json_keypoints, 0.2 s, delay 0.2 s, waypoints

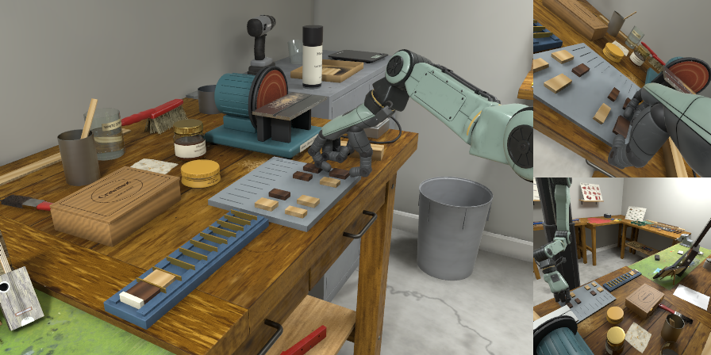R 592 -265 16, 0 -1 -100, 100 6 0, 25, tips 22 25 129, 22 87 131, 8 53 90, -13 48 79. Base. Camera 151 649 463, 52 -75 -41, -83 -56 -2
{"arm": {"points": [591.8, -264.4, 136.0, 569.1, -266.4, 16.0, 614.4, -263.9, 16.0], "thumb": [21.8, 25.3, 129.2], "index": [22.1, 86.7, 130.6], "middle": [8.1, 52.7, 89.8], "ring": [-13.3, 48.0, 79.2]}, "base": [0.0, 0.0, 0.000]}

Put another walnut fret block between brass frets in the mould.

{"arm": {"points": [592.3, -265.8, 135.5, 570.0, -266.2, 15.5, 614.4, -263.7, 15.5], "thumb": [21.8, 25.5, 129.2], "index": [22.1, 85.7, 130.6], "middle": [8.1, 52.7, 90.0], "ring": [-13.3, 47.9, 79.3]}, "base": [0.4, 0.0, 0.001]}
